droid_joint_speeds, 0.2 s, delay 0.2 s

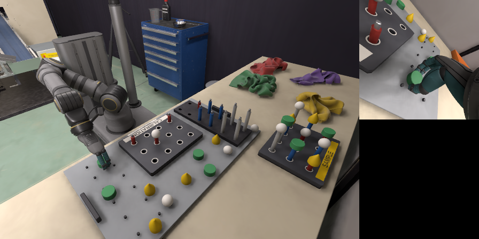R joints -40 -60 -65 132 -54 50 3, 329 -201 29, 0 0 -100, 100 -8 0, 33, tips 13 16 104, 20 61 106, 5 61 106. Torso joints 430. Base. Camera 799 -297 514, -57 55 -61, 70 71 -1

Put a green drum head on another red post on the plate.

[-0.06, 0.04, 0.66, 0.03, 0.18, 0.34, 0.49, 0.78, 0.000, 0.000, 0.000, 0.000, 0.000, 0.000, 0.000, 0.000, 0.000, -0.003, 0.000, 0.000, 0.00]
